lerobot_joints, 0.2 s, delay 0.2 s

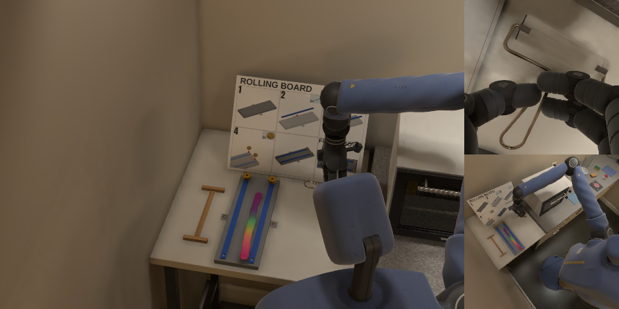R joints 117 25 -127 96 -65 22 -27, 812 -160 49, -2 -2 -100, -100 -8 3, 0, tips 0 -12 159, 15 5 158, -15 10 162. Torso joints 636. Base. Camera -790 328 1527, 77 -9 -63, -12 -99 0
{"j1.pos": 117.2, "j2.pos": 25.2, "j3.pos": -126.8, "j4.pos": 96.2, "j5.pos": -65.2, "j6.pos": 22.2, "j7.pos": -27.1, "grip.pos": 0, "thumb_x.pos": 0.0, "thumb_y.pos": -11.9, "thumb_z.pos": 159.3, "index_x.pos": 15.2, "index_y.pos": 4.8, "index_z.pos": 158.5, "middle_x.pos": -15.2, "middle_y.pos": 10.3, "middle_z.pos": 161.6, "t1.pos": 635.9, "forward.pos": 0.0, "left.pos": 0.0, "turn_left.pos": 0.0}

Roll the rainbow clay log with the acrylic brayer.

{"j1.pos": 115.3, "j2.pos": 15.6, "j3.pos": -130.8, "j4.pos": 88.7, "j5.pos": -72.8, "j6.pos": 27.4, "j7.pos": -30.7, "grip.pos": 0, "thumb_x.pos": 0.0, "thumb_y.pos": -8.7, "thumb_z.pos": 157.0, "index_x.pos": 15.2, "index_y.pos": 5.5, "index_z.pos": 159.2, "middle_x.pos": -15.2, "middle_y.pos": 5.6, "middle_z.pos": 159.3, "t1.pos": 635.9, "forward.pos": 0.0, "left.pos": 0.0, "turn_left.pos": 0.0}
